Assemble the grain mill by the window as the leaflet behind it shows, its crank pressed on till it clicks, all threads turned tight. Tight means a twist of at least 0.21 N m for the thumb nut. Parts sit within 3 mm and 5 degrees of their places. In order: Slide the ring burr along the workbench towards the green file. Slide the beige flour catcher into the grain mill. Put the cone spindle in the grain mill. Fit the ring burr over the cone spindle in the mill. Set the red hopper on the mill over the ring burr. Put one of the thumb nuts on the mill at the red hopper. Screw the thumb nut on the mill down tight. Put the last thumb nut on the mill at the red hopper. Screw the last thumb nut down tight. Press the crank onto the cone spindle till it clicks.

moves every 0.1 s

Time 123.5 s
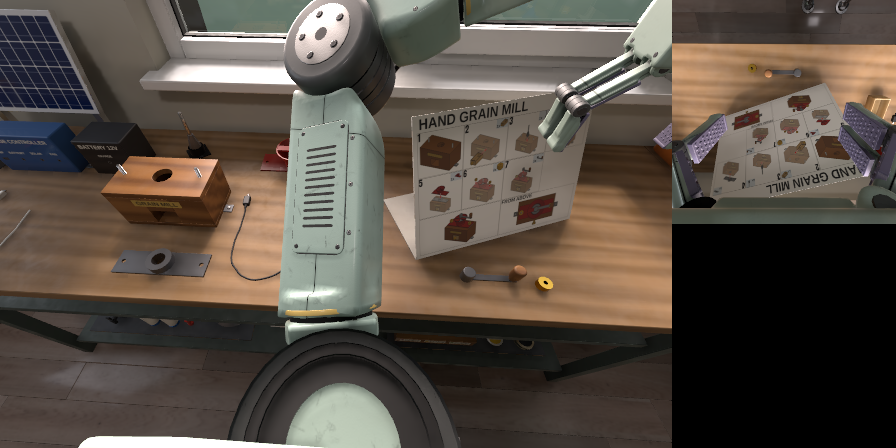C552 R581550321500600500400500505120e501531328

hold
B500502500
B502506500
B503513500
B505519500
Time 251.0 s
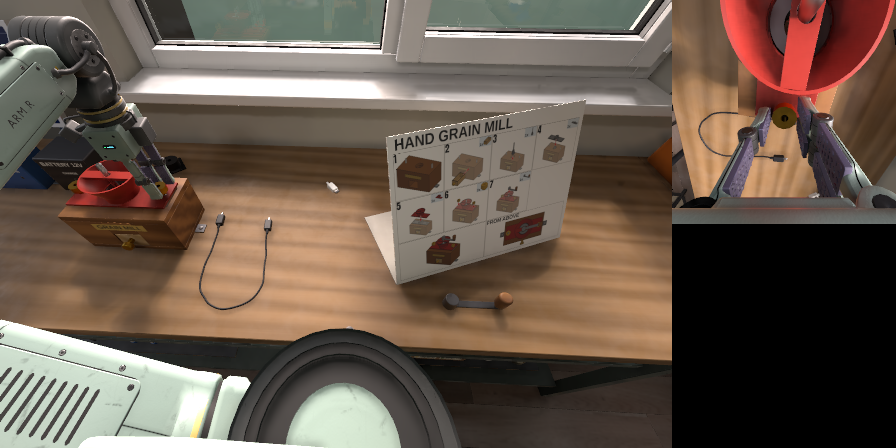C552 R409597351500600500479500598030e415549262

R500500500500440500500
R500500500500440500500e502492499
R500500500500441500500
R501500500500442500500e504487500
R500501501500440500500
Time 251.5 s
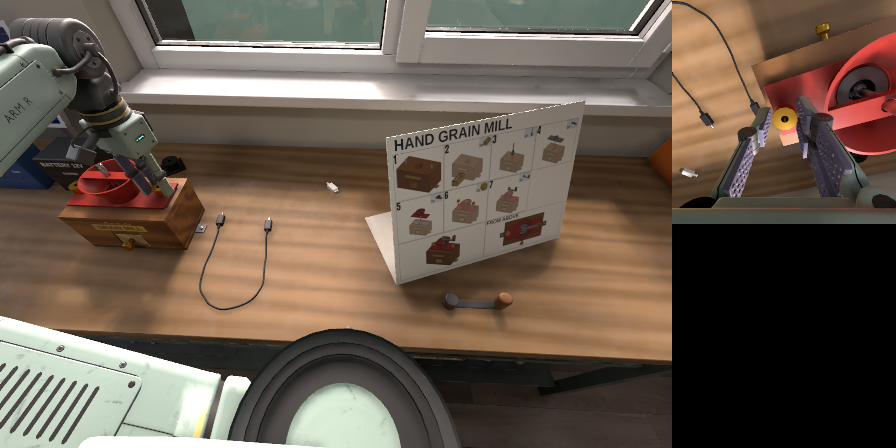C552 R409597351500600500403500525030e417545262

R500499501500441500500
R500500500500441500500
R500500500500441500500e499503501
R500500500500440500500
R500500501500441500500e499504501
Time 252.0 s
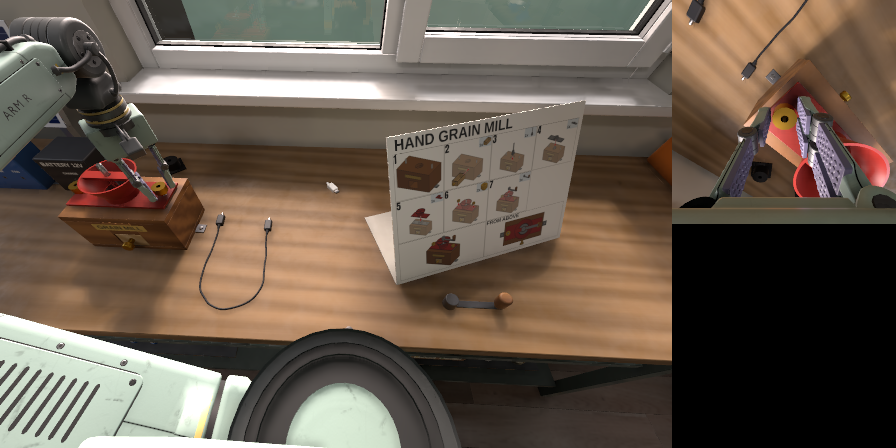C552 R409597352500600500434500425030e417543262

R500499500500441500500
R500500500500440500500
R499500500500441500500e499502500
R500500500500441500500
R500501500500444500489
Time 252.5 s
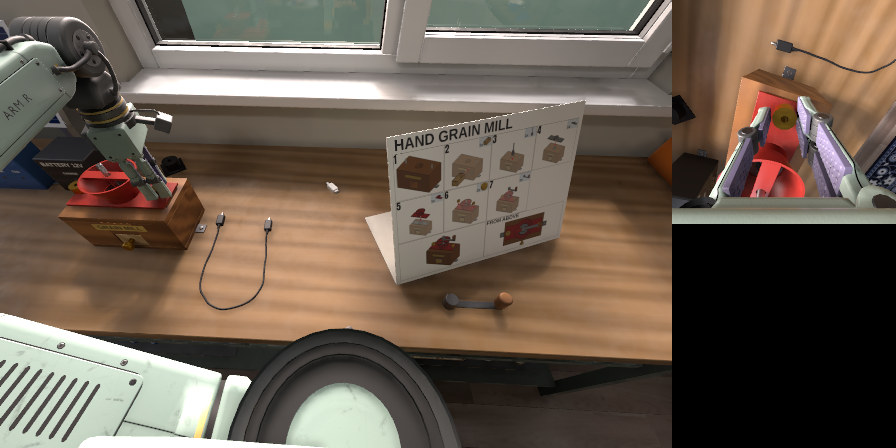C552 R409597352500600500537500407030e417544262

R500500500500462500500
R500499500500482500500
hold
hold
R500499501500500500492
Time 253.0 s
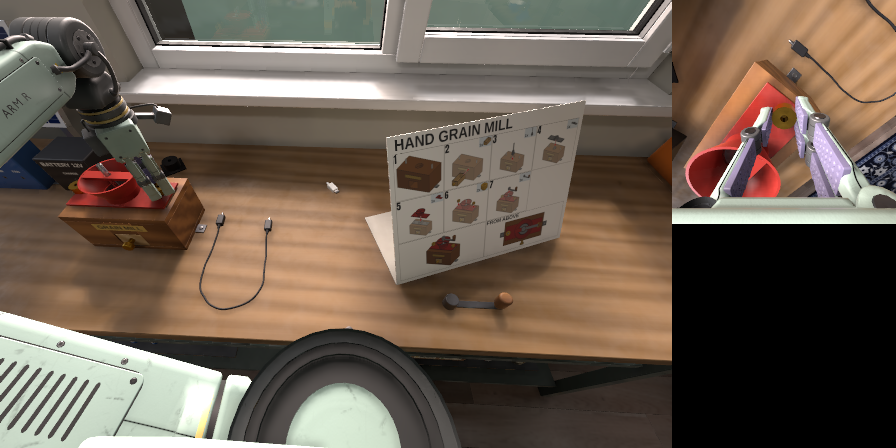C552 R409597352500600500560500420025e418542262

hold
R500499501500505500500
R501500501500525500500e499503500
R501500501500546500500
R501500501500558499500e496512501
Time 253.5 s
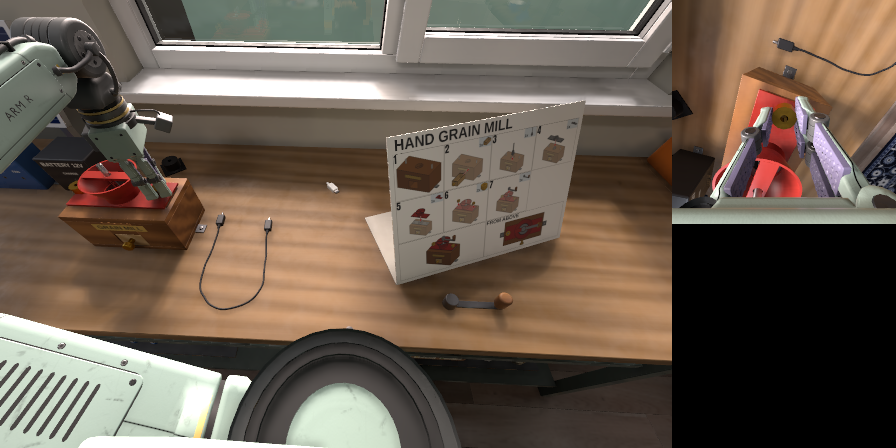C552 R409597352500600500519500402025e417544262

R501500501500561499500
R501500500500561500500e497510501
R501500500500560500500
R501500500500560499500e497511501
R501500500500561499500
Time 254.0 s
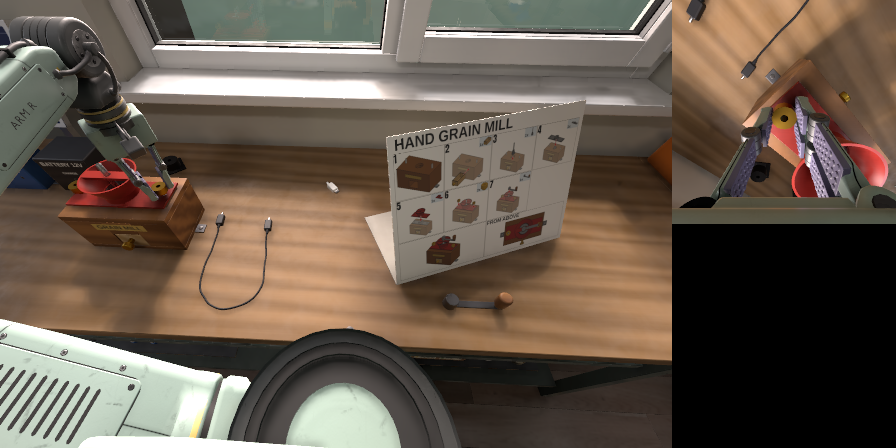C552 R409597352500600500428500431025e415550263

R501500500500560500500e498508501
R501500500500561500500
R501500499500561499500e498509501
R501500499500559499500
R501500499500560500500e499504501
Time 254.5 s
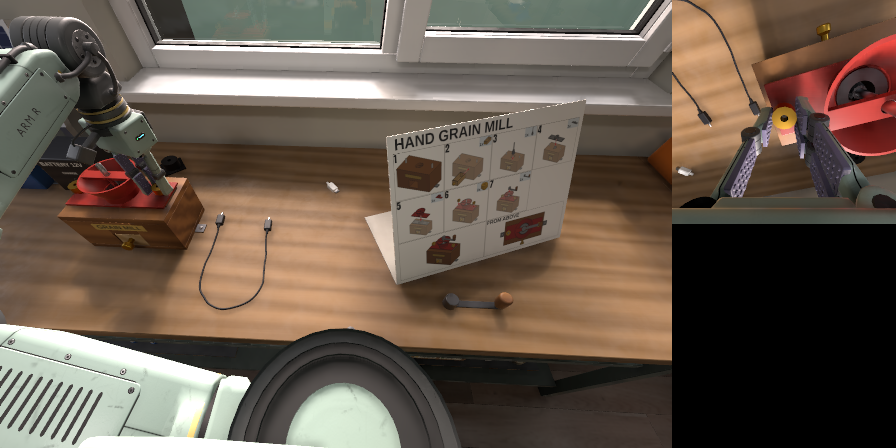C552 R409597352500600500410500543025e414555263

R500500499500561500500e501494499
R500500499500561499500e501494499
R500500499500560500500
R500500500500558500500e498508502
R500500500500559500500e501495500
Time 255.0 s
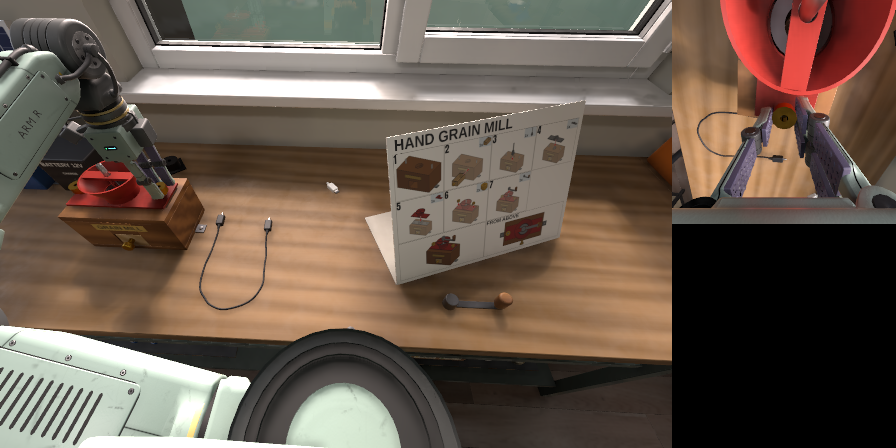C552 R409597351500600500499500600025e414556263

R500500500500559500500e501494499
R500500500500556500510e500500501
R500500500500537500506
R500500500500514500500
R500500500500482500500
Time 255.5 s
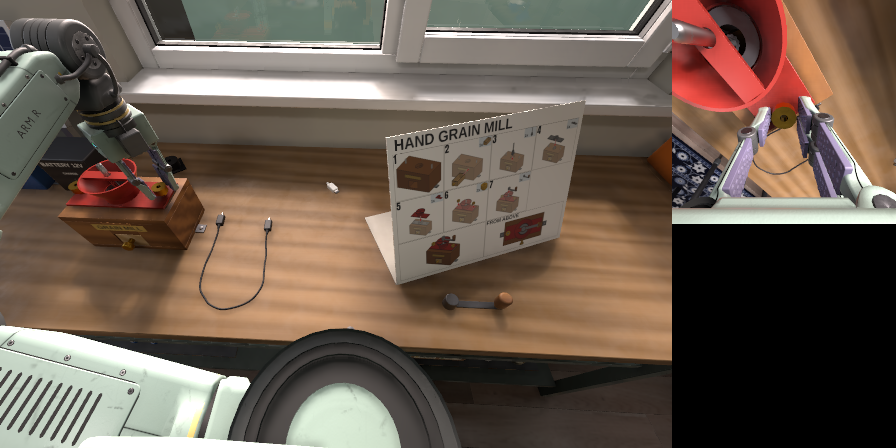C552 R409597351500600500561500579031e414555263

R500500500500455500500e502491499
R500499500500442500500
R500499500500440500500e502491499
R500500500500441500500e502491499
R500500500500441500500e503489499
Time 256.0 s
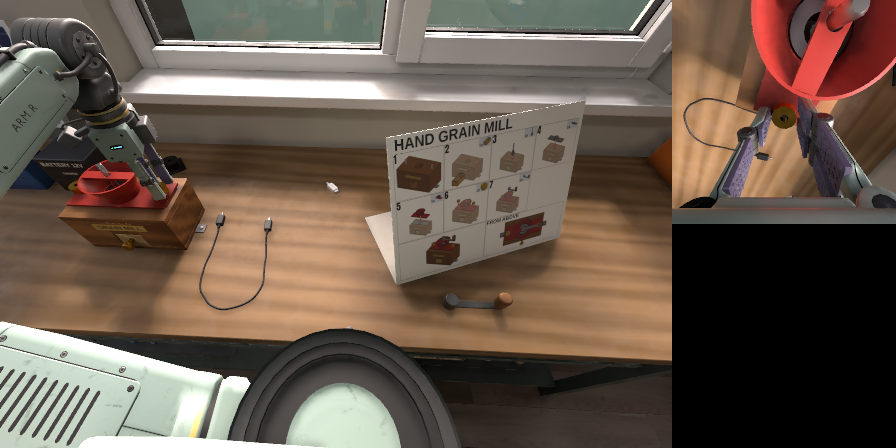C552 R409597351500600500458500591031e415551263

R500500500500440500500
R500500500500440500500e504487499
R500500500500441500500
R500499500500442500500e504488499
R500500500500441500500
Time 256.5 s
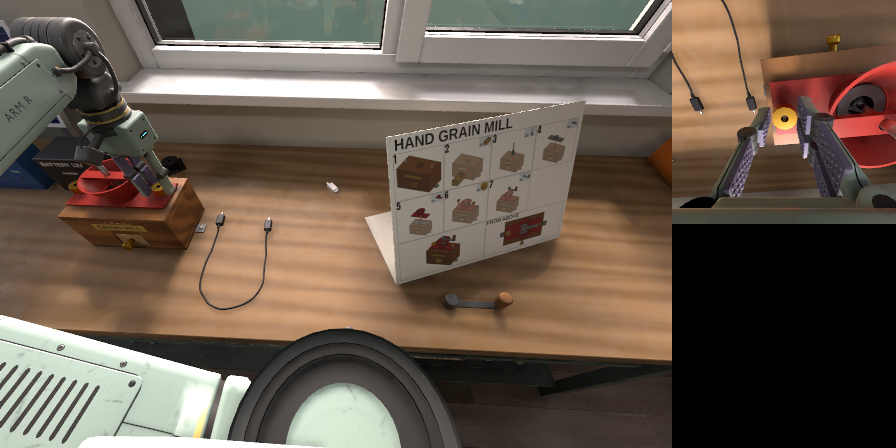C552 R409597351500600500400500503031e417545262

R500500501500440500500e501497501
R500500501500441500500
R500500500500440500500
R500500500500441500500e499503500
R500500500500441500500
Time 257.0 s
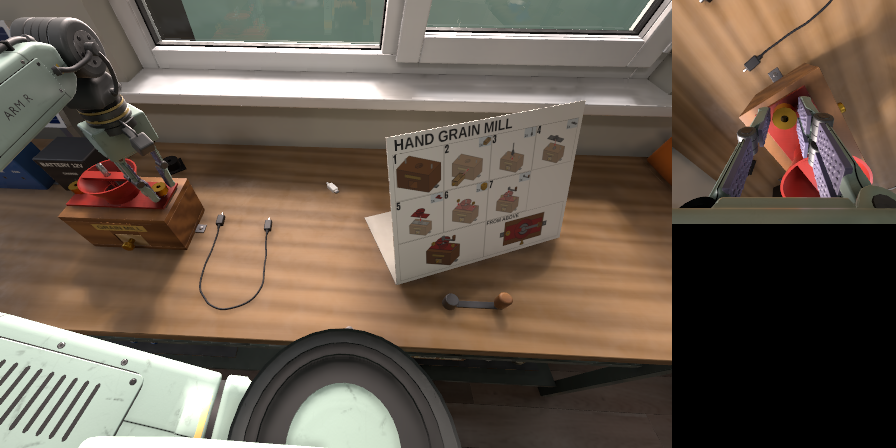C552 R409597352500600500452500413031e417544262

R500500500500440500500
R500500500500440500500e500500500
R500500500500441500500
R499500500500444500488
R500499500500461500500e500499500
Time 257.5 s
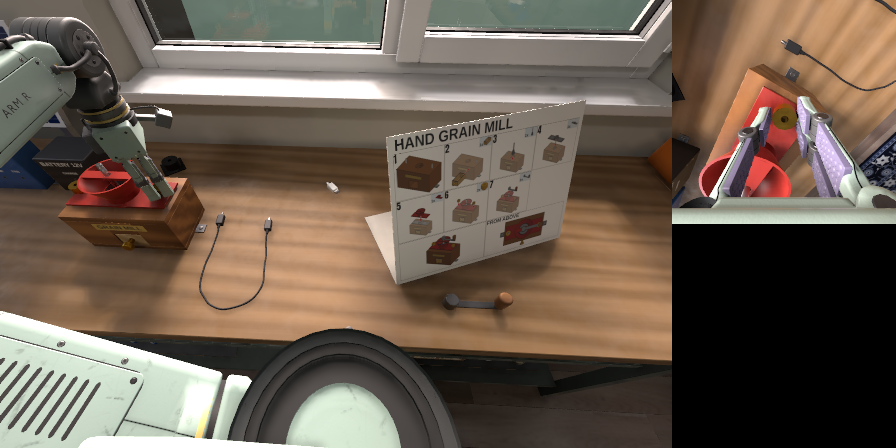C552 R409597352500600500553500415027e417543262

R500500500500483500500
R500501500500495500500
hold
R500501500500500500492
hold
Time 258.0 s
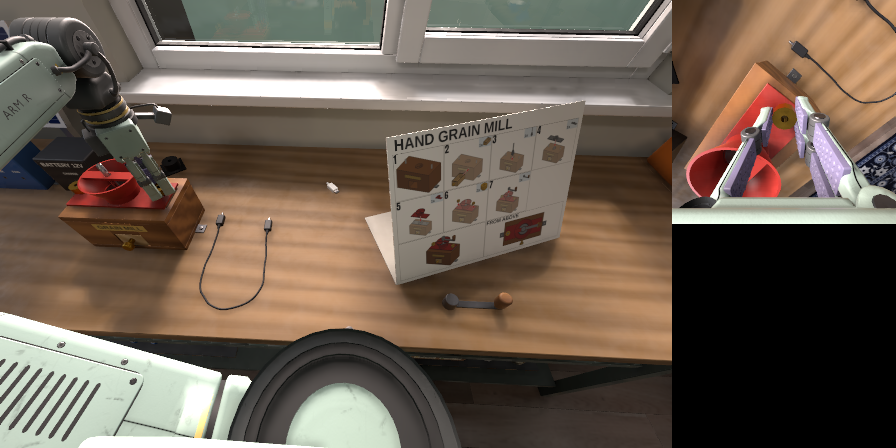C552 R409597352500600500560500420025e417543262

R500501500500504500500
R500501500500525500500
R500501500500547500500e497510501
R500501500500557500500
R500501500500559500500e496512501
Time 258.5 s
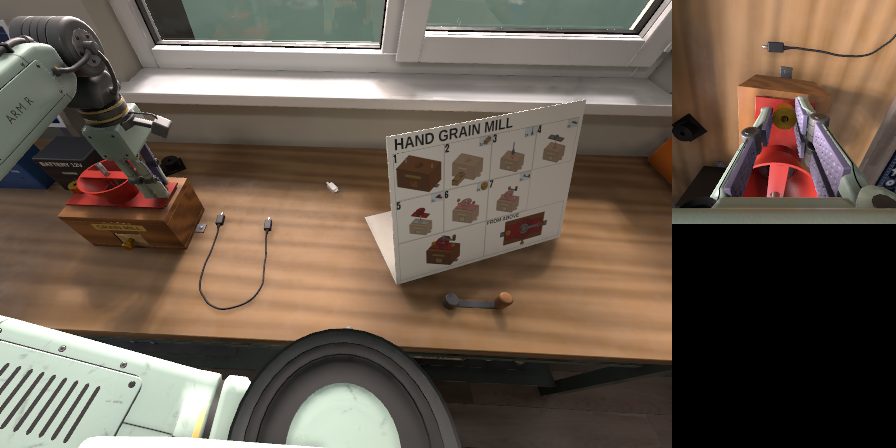C552 R409597352500600500497500400025e416547263

R500501500500560500500
R500501500500560500500e497510501
R500501500500560500500
R500501500500560500500e498509501
R500501500500559500500
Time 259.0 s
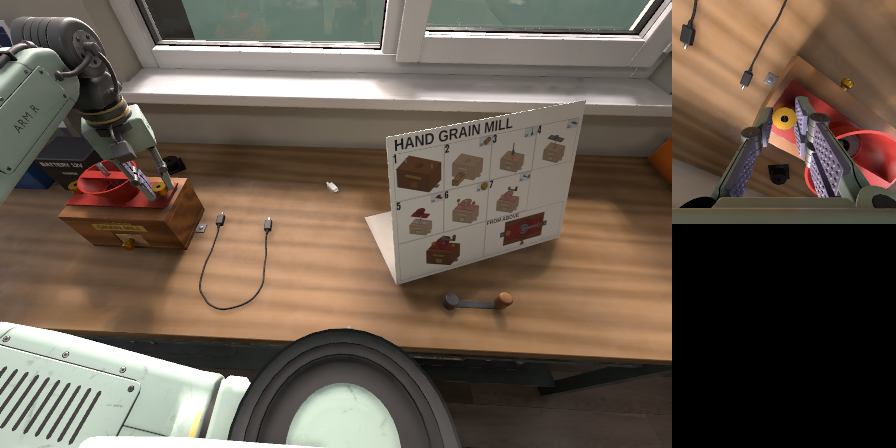C552 R409597352500600500409500459025e414552263

R500501500500560500500e498508501
R500501500500560499500
R500501500500560499500e499505501
R500501500500560500500e501494499
R500501500500559500500e501494499
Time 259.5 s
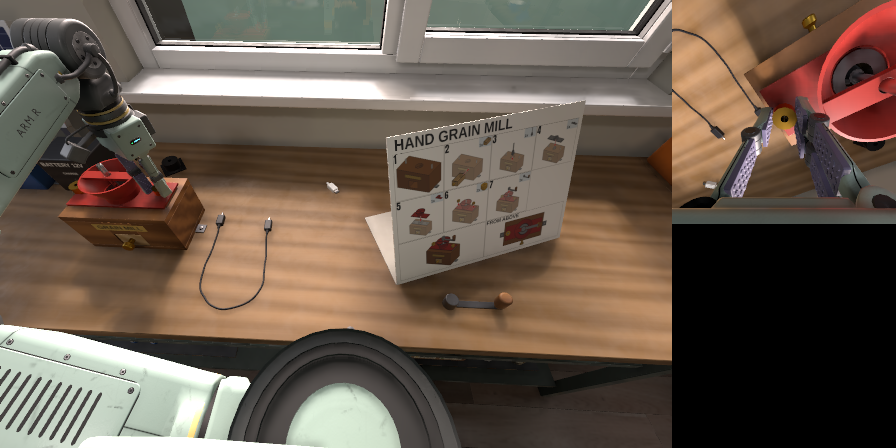C552 R409597351500600500415500553025e414555263

R500501500500560500500
R501501500500560500500e499506502
R501501500500561500500e500500500
R501501500500560499500e501494499
R501501500500559499500
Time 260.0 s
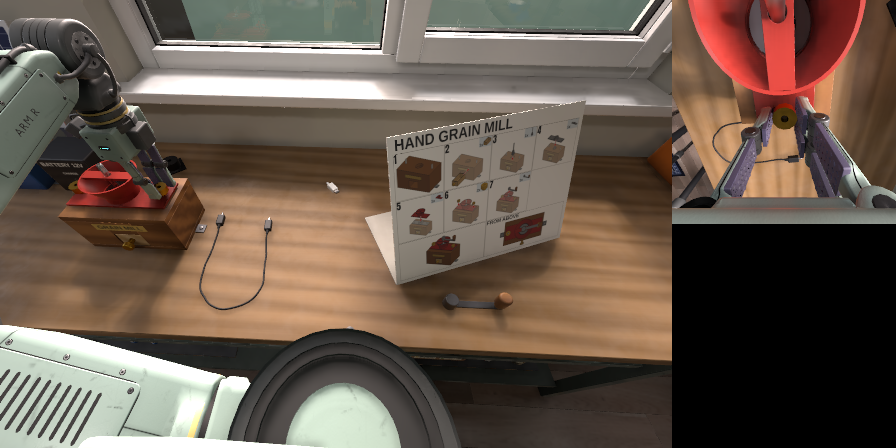C552 R409597351500600500521500598025e414554263

R501501500500556500510e499504501
R501501500500537500506
hold
R500499500500481500500
R500499500500455500500e502492500
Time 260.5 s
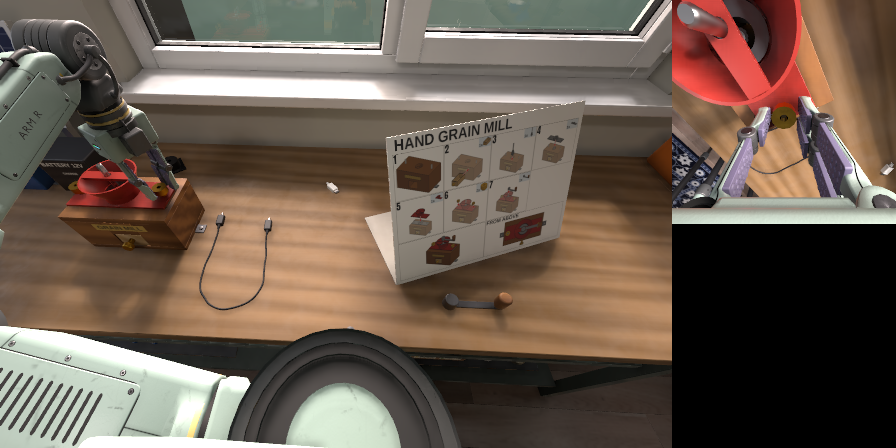C552 R409597351500600500543500590031e414556263

R500500500500443500500
R500500500500441500500e502491498
R500500500500440500500
R500500500500440500500e503488498
R500500500500440500500
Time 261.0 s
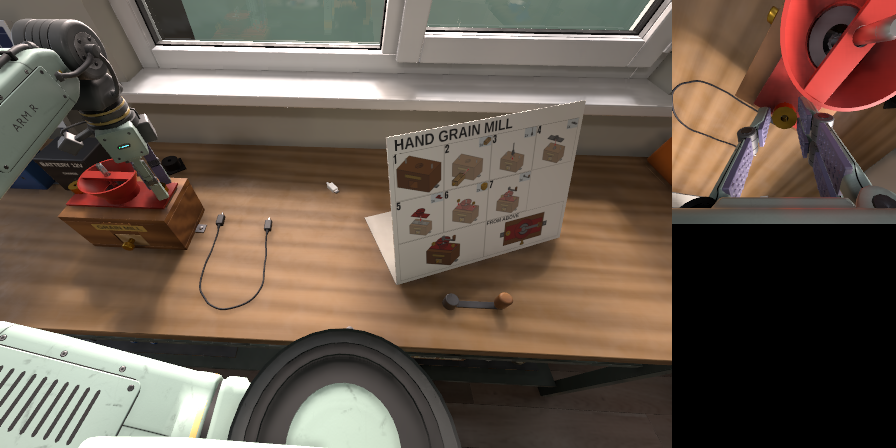C552 R409597351500600500439500579031e415551263

R500499500500440500500e503489499
R501500500500441500500
R500500500500441500500e504488499
R500500501500441500500
R500500501500441500500e504489499
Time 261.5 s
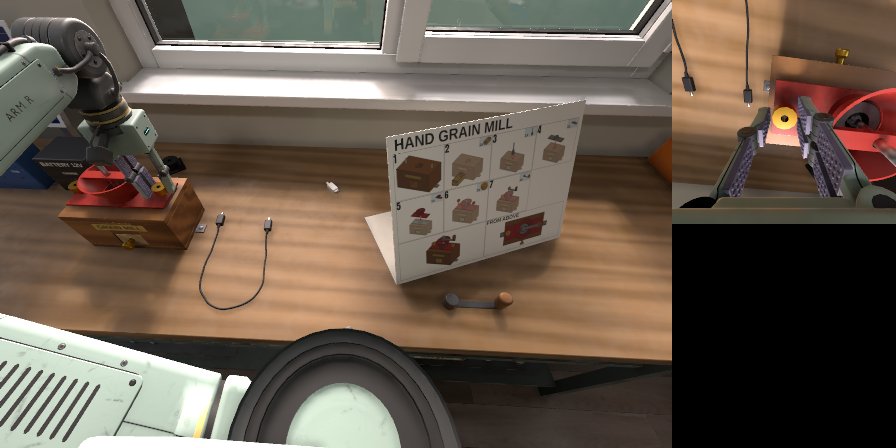C552 R409597352500600500402500482031e417545262

R500500500500440500500e501497500
R500500500500440500500
R500500500500441500500
R500500500500441500500e499502500
R499500500500440500500
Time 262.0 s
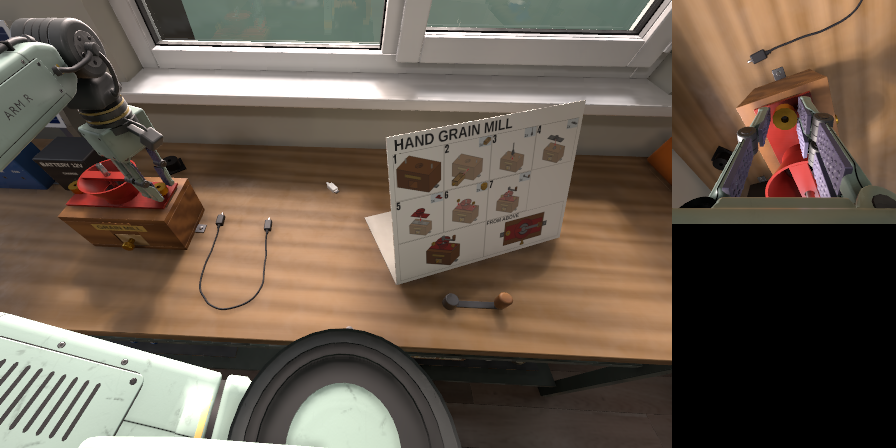C552 R409597352500600500473500404031e417544262

R499500500500441500500e499502500
R500500500500441501500
R500500500500445500488
R500500500500462500500
R500500500500482500500
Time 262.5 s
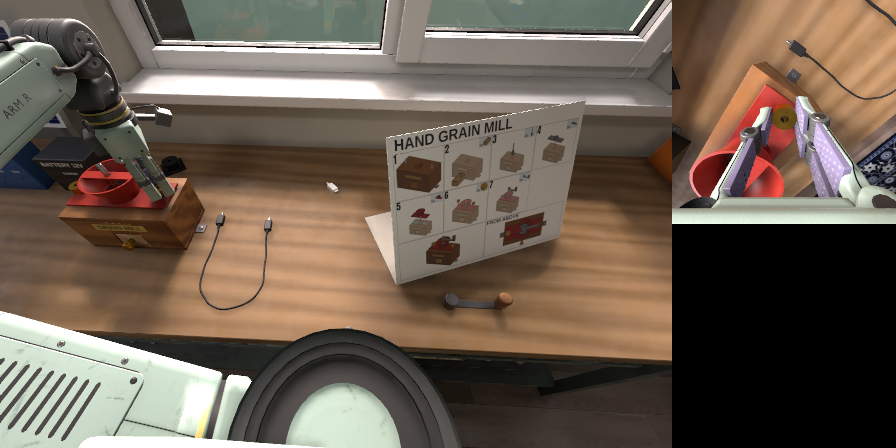C552 R409597352500600500558500418026e417543262

R500500500500494500500
hold
R500500500500500500492
hold
R500500500500504500500
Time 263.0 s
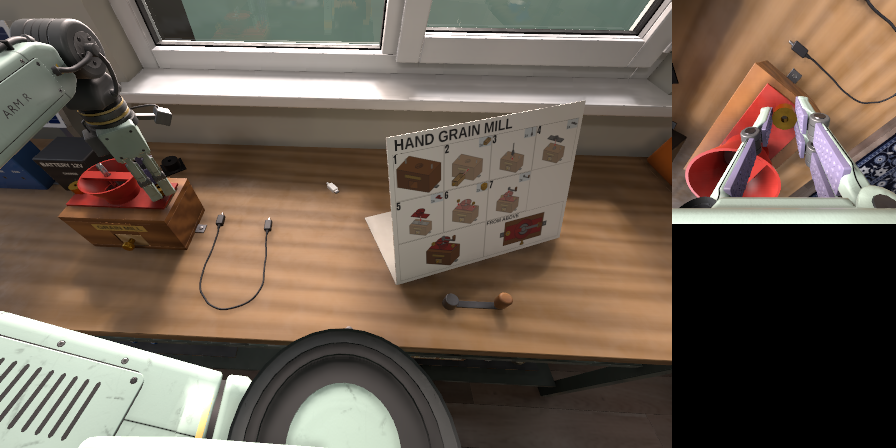C552 R409597352500600500559500419025e418542262

R500500500500525500500
R500500500500546500500
R501500500500556500500e496512501
R501500500500558500500
R501500500500560500500e497510501
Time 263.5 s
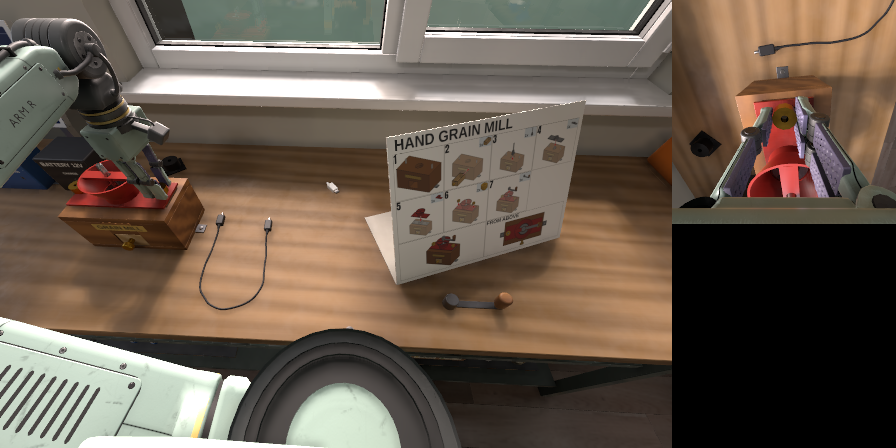C552 R409597352500600500475500403025e416548262

R500500500500560500500
R500500500500560499500e498508501
R500500500500560499500
R501500500500560500500e498509501
R501500500500561500500
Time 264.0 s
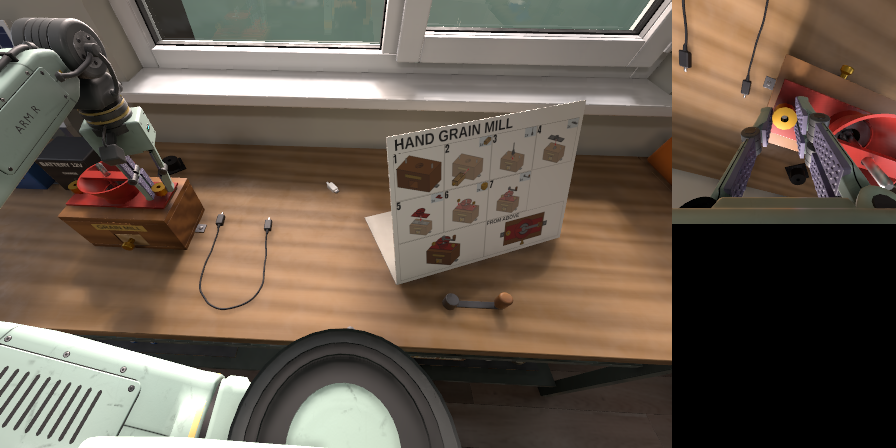C552 R409597352500600500405500468025e414553263

R500500500500560500500e498508501
R500500500500559499500
R500500500500560499500e500500499
R501500500500559499500e502491497
R501500500500561500500
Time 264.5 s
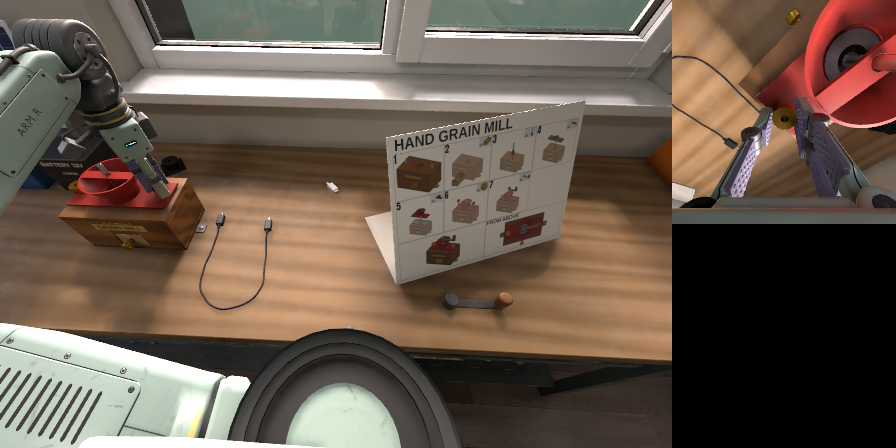C552 R409597351500600500438500578025e414554263

R500500500500561499500e499505500
R500500500500559499500
R500500500500560499500e501496499
R501500500500560500500e501494498
R501500500500555500510e500500499
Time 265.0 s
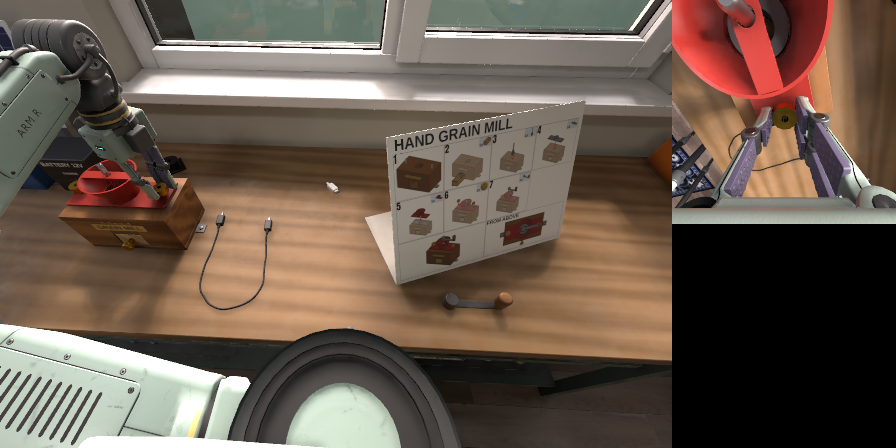C552 R409598351499600500542500591026e414555263

R501500500500538499505
R500500500500514500500
R499500500500481500500e501496499
R500500500500455500500
R500500500500443500500e502491498
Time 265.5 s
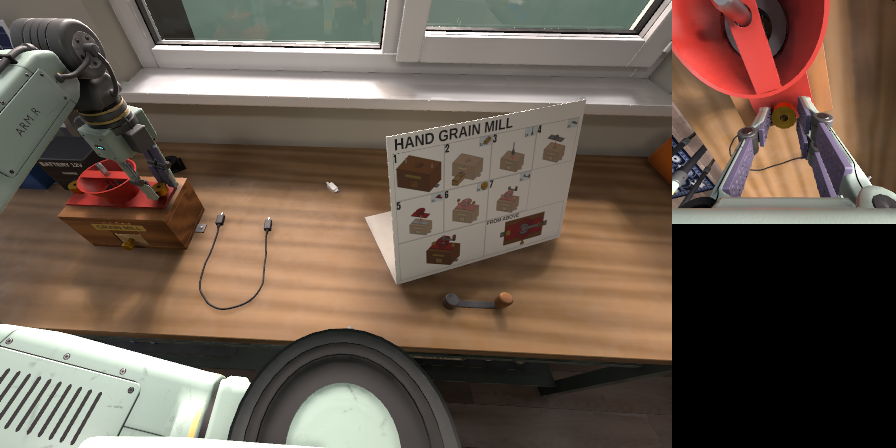C552 R409597352500600500522500597030e414554263

R500500500500440500500
R500500500500441500500e502490498
R500500500500441500500
R500500500500441500500e503489499
R501500500500441500500
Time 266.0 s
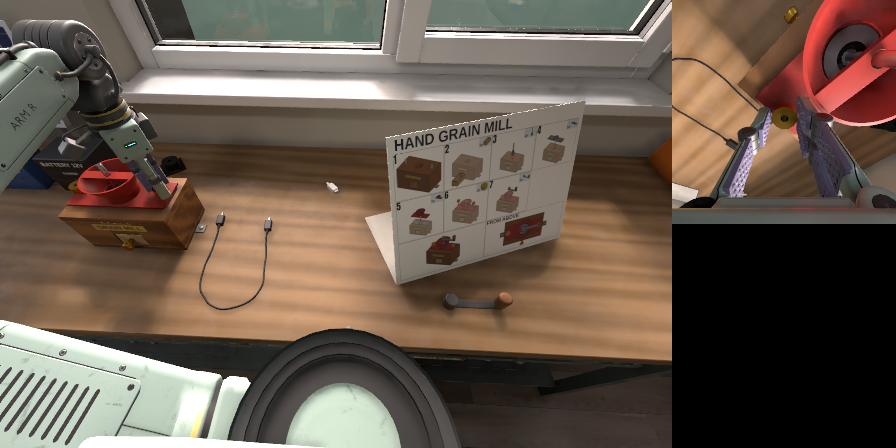C552 R409598352500600500431500572030e415549262

R500500500500441500500e504488499
R500500500500441500500
R500499500500440500500e505486500
R500499501500441500500e502494501
R500500501500441500500
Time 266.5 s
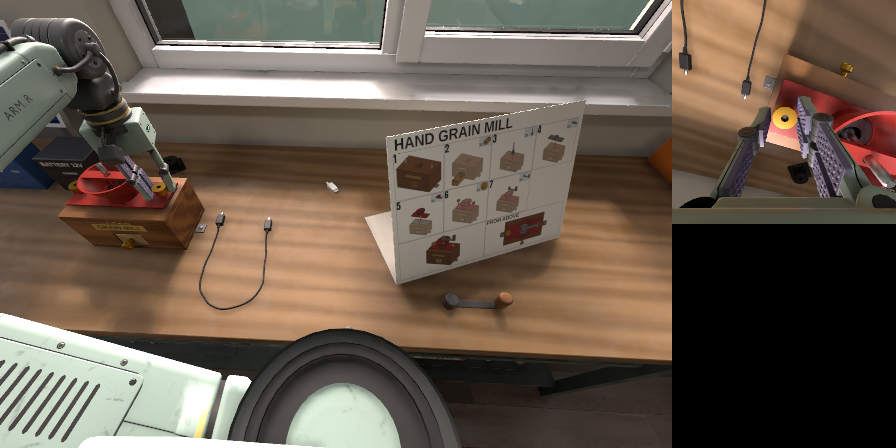C552 R409597352500600500408500461030e417544262

R500501500500440500500
R500500500500440500500e499502500
R500499500500441500500
R500500500500441500500
R500500500500440500500e499503500
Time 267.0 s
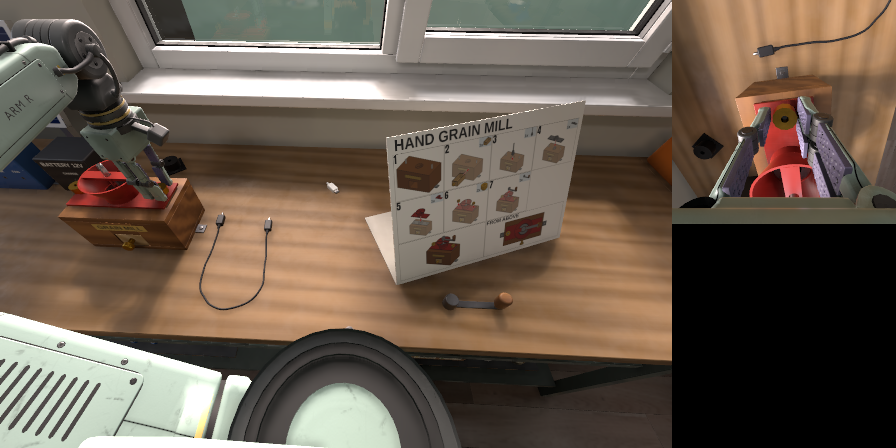C552 R409597352500600500495500400030e417543262

R500500500500440500500
R499501500500445500489
R499500500500461500500
R500500500500482500500
R500500500500494500500e499503500
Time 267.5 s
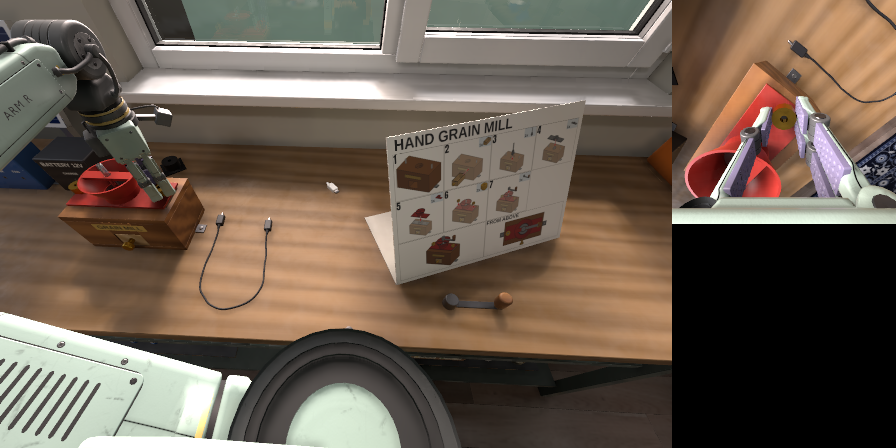C552 R409598352500600500560500420026e417543262

hold
R500500500500500500492
hold
hold
hold
R500500500500525500500
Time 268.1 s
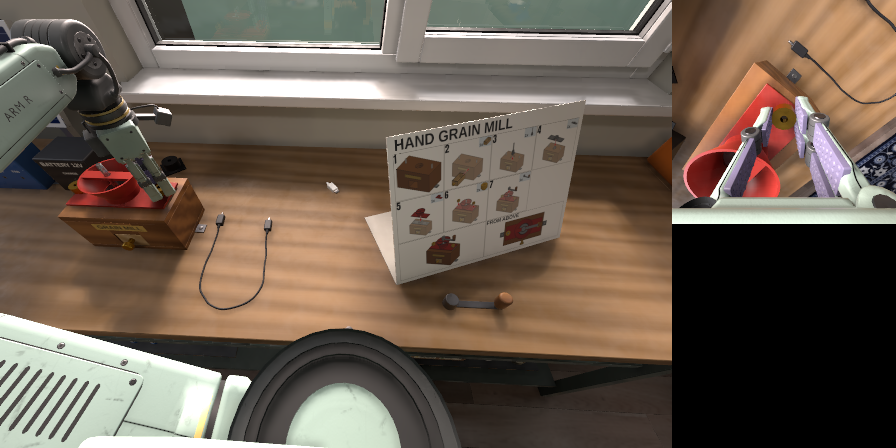C552 R409598352500600500560500420025e417544262

R500500501500549500500e497509501
R501500501500558500500
R501500501500559500500
R501500501500561500500e497511501
R501500500500560500500
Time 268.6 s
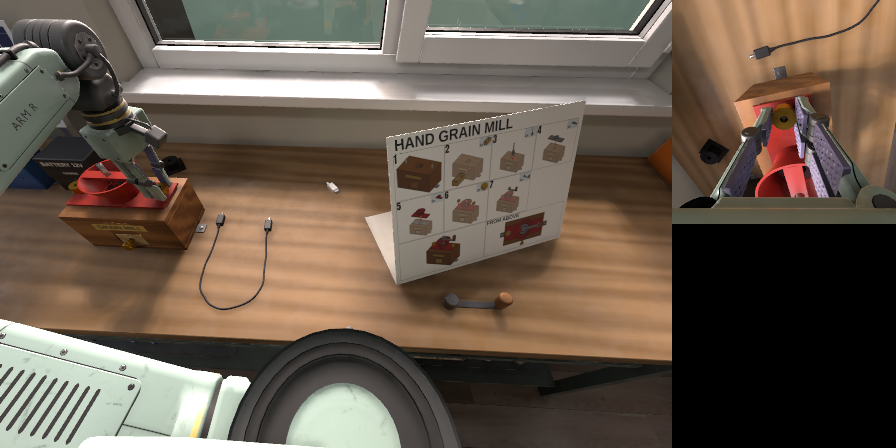C552 R409598352500600500463500407025e415550263

R501500501500559499500e498509502
R501500501500559499500
R501500500500559500500e498508502
R501500500500561500500
R501500500500560499500e498509501
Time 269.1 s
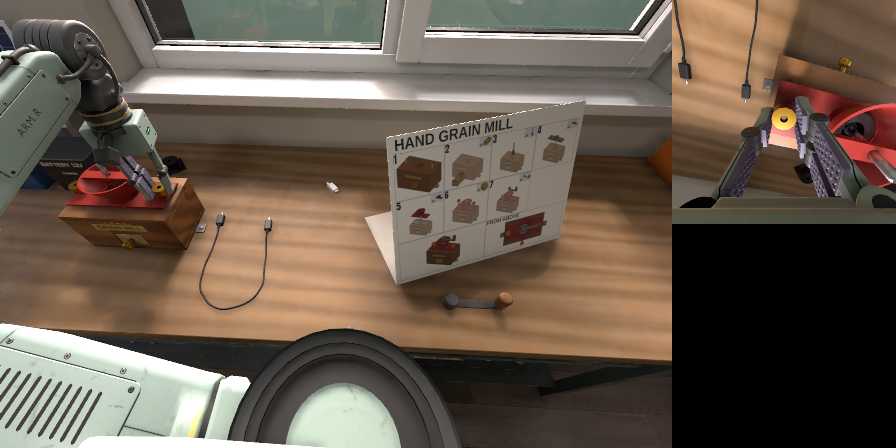C552 R409598351500600500400500490025e414555263

R501500500500560499500e499505501
R501500500500560499500e501495499
R501500500500559499500e501495499
R501500500500560499500e500501500
R501500500500559499500
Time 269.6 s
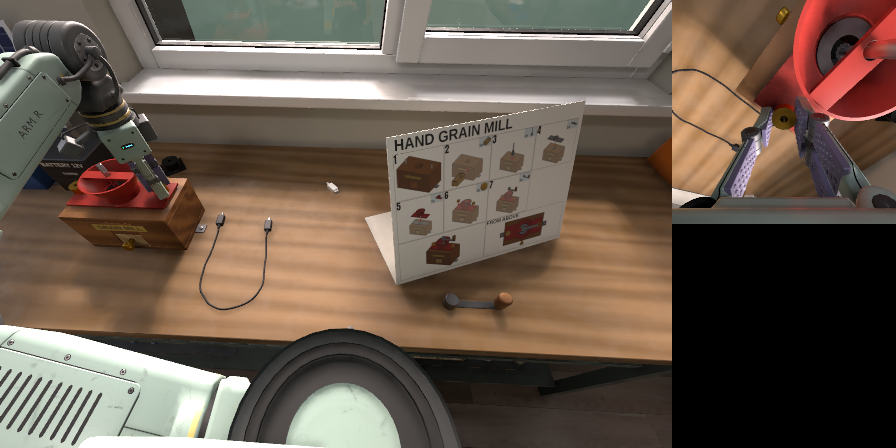C552 R409598352499600500447500585025e414555263

R501500500500559499500e500501500
R501500500500560499500e501494499
R501500500500560500500e501495500
R501500500499556500510
R501500499499538500506
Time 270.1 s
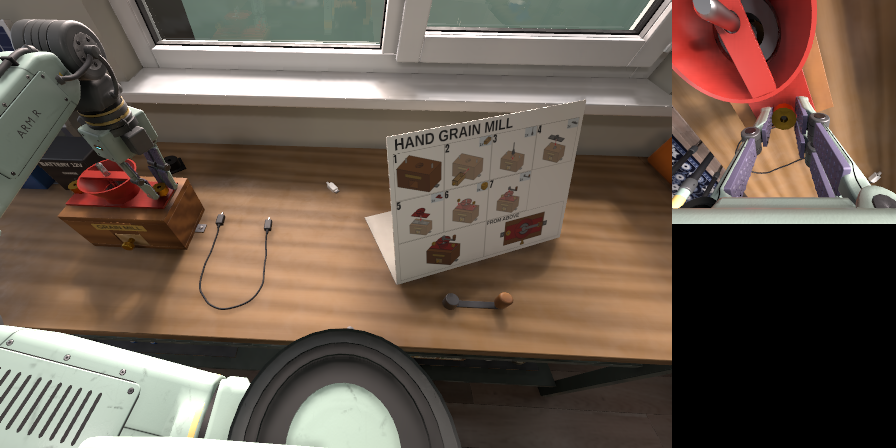C552 R409597352500600500550500587025e414555263

R501500499500514499500
R500500500500481500500e501495499
R500500500500455500500
R500500500500443500500e502490498
R500500500500440500500
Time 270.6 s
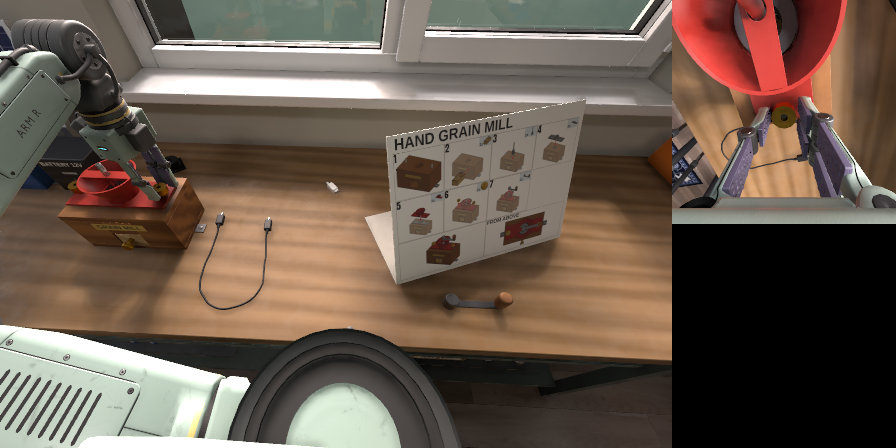C552 R409598351500600500512500599031e414554263

R500500500500440500500e502490499
R500500500500441500500
R500500500500441500500e503489499
R500500500500440500500
R500499500500440500500e503489499
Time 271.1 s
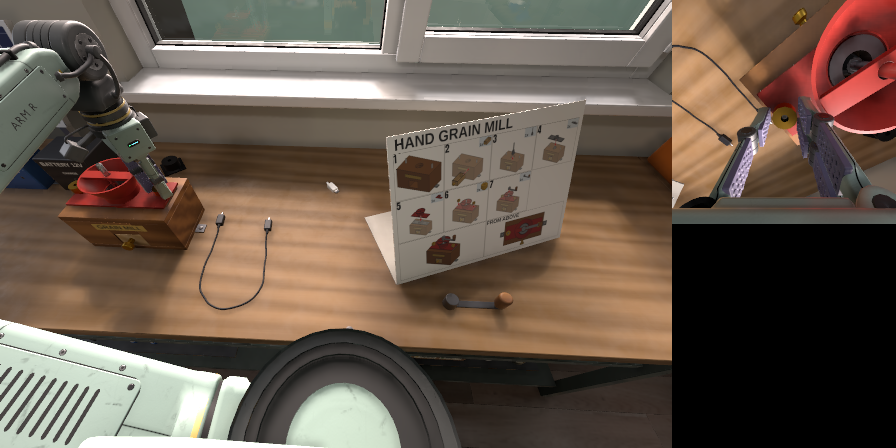C552 R409598352500600500417500555031e415549262

R500500500500440500500
R500500501500440500500e504488500
R501500501500441500500e505486500
R500499500500442500500e502495500
R500500500500440500500
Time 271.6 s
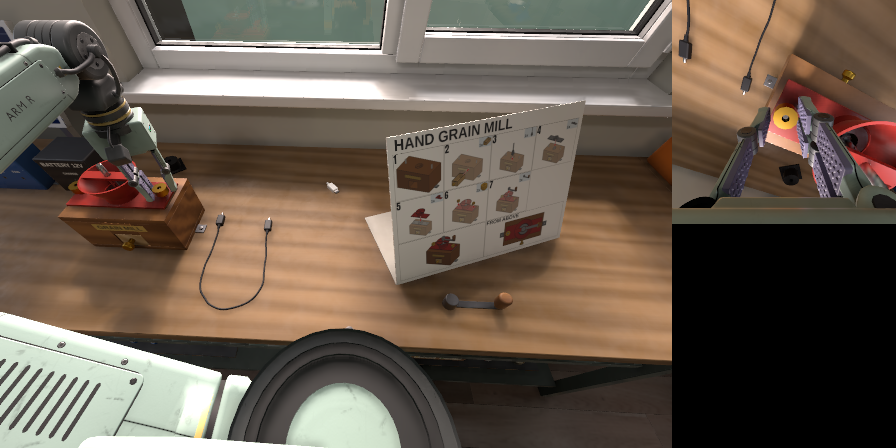C552 R409598352500600500413500451031e417544262

R499501500500440500500
R500500500500441500500e499503500
R500499500500440500500
R500500500500441500500
R500500500500440500500e499501500
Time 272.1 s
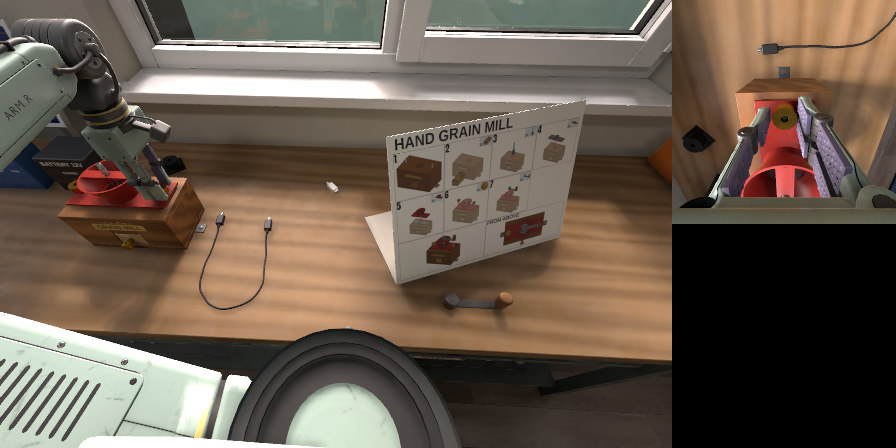C552 R409597352500600500505500400031e417543262

R500500500500443500488
R499500500500462500500
R500500500500483500500
hold
R500500500500499500500
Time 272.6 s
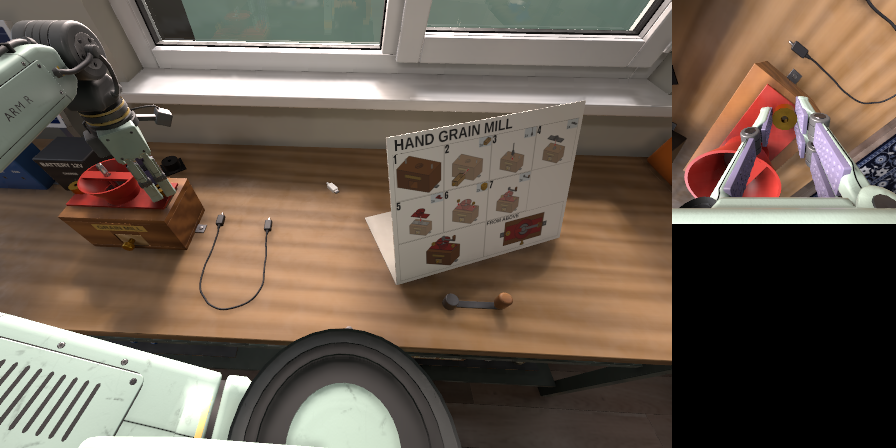C552 R409598352500600500559500420026e417543262

R500500500500500500492
hold
R500500500500504500500
R501500500500523500500
R501500500500544500500e497508501
